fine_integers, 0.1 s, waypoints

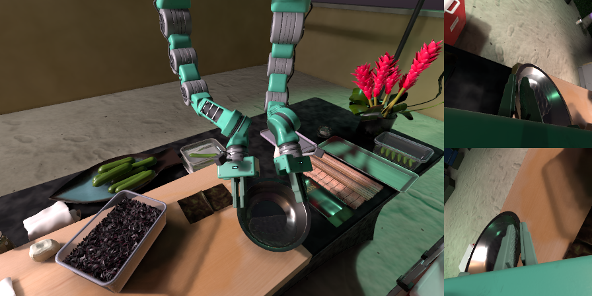R 642 177 895, 75 21 -62, -4 -93 -36, 10. L 578 346 894, 70 35 -62, 64 -68 35, 10. Base. Camera 1035 215 1388, -79 -18 -59, -23 97 1
64150,17657,89467,-25644,2646,-11549,965,57797,34624,89380,25382,12494,13644,1021,0,0,0

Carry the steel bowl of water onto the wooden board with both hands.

67671,14143,88960,-25721,2897,-11842,0,61942,31000,88872,25468,11834,13686,47,-15,-16,2
